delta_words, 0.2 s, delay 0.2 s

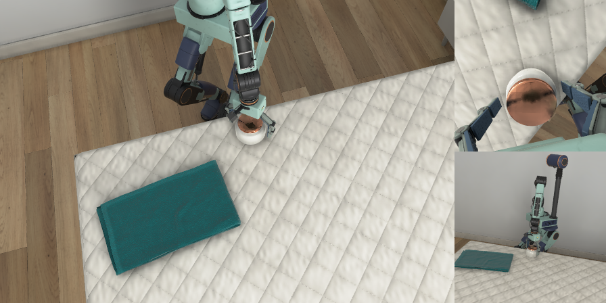R -22 1386 851, 0 100 0, -88 0 48, 138. Camera 2039, -7 88 48, 100 8 0

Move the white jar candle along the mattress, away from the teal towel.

R close 40
